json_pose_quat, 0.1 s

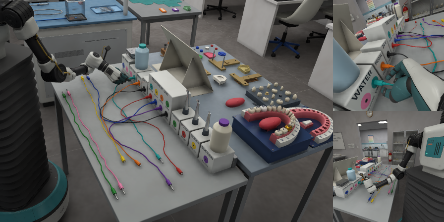R 448 -517 48, 58 -58 -57, -71 -71 0, 11, tips 15 28 125, 15 65 126, 7 44 72, -10 41 63, -22 39 59. Base. Camera -1160 -1137 1022, 80 18 -57, 28 -96 9
{"arm": {"position": [0.448, -0.517, 0.048], "rotation": [0.177, 0.820, -0.340, 0.426], "gripper": 0.011, "thumb": [0.015, 0.028, 0.125], "index": [0.015, 0.065, 0.126], "middle": [0.007, 0.044, 0.072], "ring": [-0.010, 0.041, 0.063], "little": [-0.022, 0.039, 0.059]}, "base": [0.000, 0.000, 0.000]}

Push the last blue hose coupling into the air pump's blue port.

{"arm": {"position": [0.439, -0.499, 0.063], "rotation": [0.176, 0.830, -0.336, 0.409], "gripper": 0.013, "thumb": [0.015, 0.026, 0.125], "index": [0.015, 0.066, 0.126], "middle": [0.007, 0.044, 0.073], "ring": [-0.010, 0.041, 0.064], "little": [-0.021, 0.039, 0.060]}}
